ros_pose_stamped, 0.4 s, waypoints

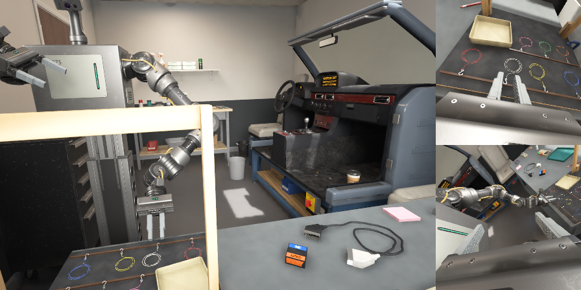R 318 2 504, -8 86 -50, 91 -14 -38, 110. L 550 317 33, 81 5 -59, 6 -100 0, 22. Camera 1174 427 452, -96 13 -24, 14 99 -3
right_pose: {position: {x: 0.3180, y: 0.0024, z: 0.5038}, orientation: {x: -0.715, y: -0.489, z: -0.245, w: 0.435}}
right_gripper: {position: 0.1100}
left_pose: {position: {x: 0.5504, y: 0.3167, z: 0.0327}, orientation: {x: -0.890, y: -0.029, z: -0.454, w: 0.014}}
left_gripper: {position: 0.0224}

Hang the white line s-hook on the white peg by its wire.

right_pose: {position: {x: 0.3180, y: 0.0022, z: 0.5039}, orientation: {x: -0.715, y: -0.489, z: -0.245, w: 0.435}}
left_pose: {position: {x: 0.5524, y: 0.3189, z: 0.0183}, orientation: {x: -0.890, y: -0.028, z: -0.454, w: 0.013}}
